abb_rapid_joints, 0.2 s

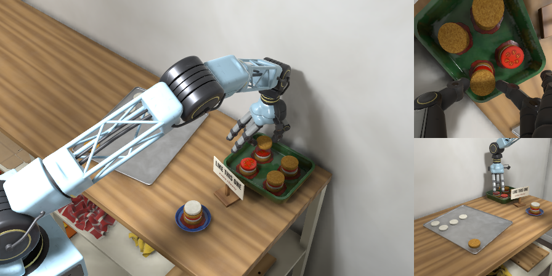R joints 11 66 27 62 -29 58 -136, 925 38 954, 0 1 -100, -89 45 1, 50, tips 0 -38 176, 30 113 166, 0 35 178, -30 113 166. Torso joints 641. Base. Camera -40 -786 2195, 46 54 -70, 76 -64 1
MoveAbsJ [10.6,66.5,27.0,61.8,-28.9,58.1,-135.9], vmax, fine, tool0;
g_MoveTo 49.8;
Set_thumb [0.0,-38.3,175.5];
Set_index [30.3,113.1,165.9];
Set_middle [0.0,34.7,178.0];
Set_ring [-30.3,112.8,166.3];
Set_torso [640.6];
Set_base [0.0,0.0,0.0];

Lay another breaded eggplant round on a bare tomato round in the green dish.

MoveAbsJ [10.2,68.4,26.5,61.0,-29.3,56.8,-135.8], vmax, fine, tool0;
g_MoveTo 34.8;
Set_thumb [0.0,-36.1,175.0];
Set_middle [0.0,32.5,177.7];
Set_ring [-30.3,112.5,166.5];
